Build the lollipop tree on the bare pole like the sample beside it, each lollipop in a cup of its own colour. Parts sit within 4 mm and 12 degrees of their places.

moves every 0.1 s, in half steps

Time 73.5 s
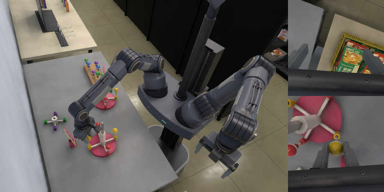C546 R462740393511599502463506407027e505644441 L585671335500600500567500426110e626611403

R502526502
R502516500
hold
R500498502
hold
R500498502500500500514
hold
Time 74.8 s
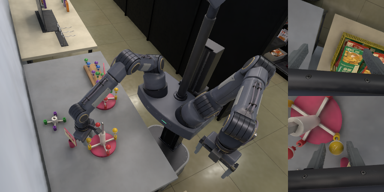C546 R462741393511599502463506407041e504645441 L585672335500600500567500426110e626611403

R466430525499496504500
R441436546503494509509
R420446563502492512500
R417462566502490514500
R410478573504490517500
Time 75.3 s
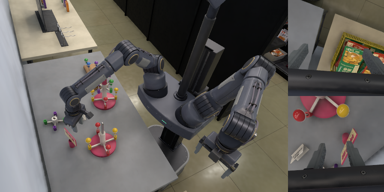C546 R449727402504600503467504406041e501638449 L585671335500600500567500426110e626611402

R408496573504490517500
R413520570502488516500
R415540568502488516500
R422558563502490516500e469526505
R426568560502490516500e465534501
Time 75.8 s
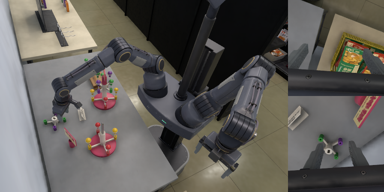C546 R424733422488599505477502403050e493641454 L585671335500600500567500426110e626611403

R433572555500490516500
R435574553500490516500
R445564544500492514500
R459546532500494510500
R479524517499496506500
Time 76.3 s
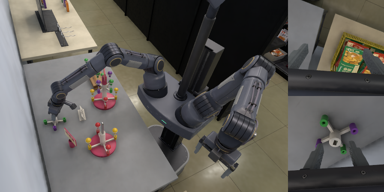C546 R408750434476597504485500401050e484650455 L585671336500600500567500426110e626611403

R493506507
hold
hold
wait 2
R502498500
R504498499
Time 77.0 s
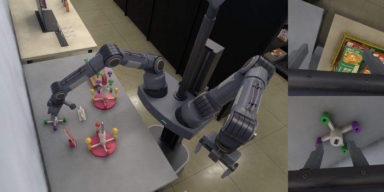C546 R407751435474597504485500401050e483650456 L585671336500600500567500426110e626611403

hold
hold
hold
R493526503
R487550504
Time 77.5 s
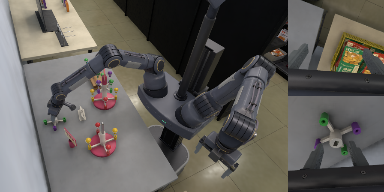C546 R407755435475597504485500401050e483652455 L585671336500600500567500426110e626611403

R487556504
R490542502500500500500
R496524501
hold
hold
R502498502500500500475
